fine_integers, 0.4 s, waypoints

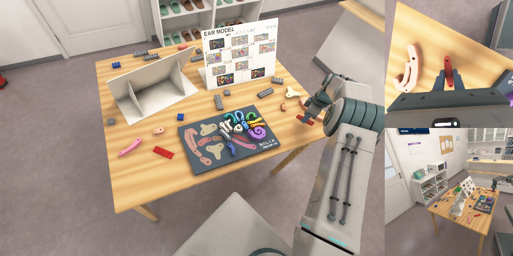R 712 222 52, 0 -1 -100, -99 -13 0, 19. Base. Head 48 58. Camera -30 201 788, 35 39 -85, 74 -67 0
71185,22156,5223,23576,-20669,12,1902,0,0,0,8372,10130

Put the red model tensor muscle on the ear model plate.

63735,25918,8943,24090,-20115,19,865,-1,0,2,8349,10130
